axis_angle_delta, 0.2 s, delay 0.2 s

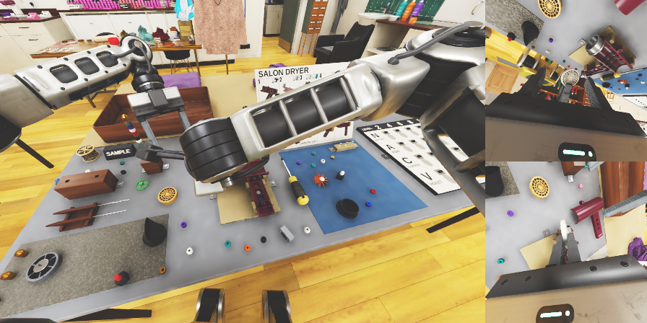R 366 103 166, 54 31 -78, 78 15 60, 7. L 439 185 188, -53 -36 -77, 63 -78 -7, 75. Base. Head 1 47. Camera 120 2 455, 68 2 -73, 2 -100 0

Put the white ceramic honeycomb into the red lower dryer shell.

right position: 0.5 -1.3 0.3; rotation: 0.23 0.58 -0.78 30.6; gripper: 0.0
left position: 5.0 10.1 0.4; rotation: 0.46 -0.20 0.86 24.3
base: 0.0 0.0 0.0
